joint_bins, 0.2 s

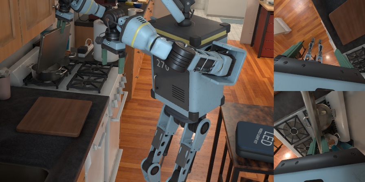R joints 146 83 -111 86 -98 109 -34, 369 -635 311, 12 -20 -97, 53 -82 23, 14. L joints 116 9 -77 76 102 -109 70, 456 15 333, 0 0 -100, 0 -100 0, 110. Torso joints 510. Camera 1245 1122 876, -58 -69 -43, -78 62 6

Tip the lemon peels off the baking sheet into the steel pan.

128 128 128 128 128 128 128 0 128 128 128 127 128 128 128 255 128
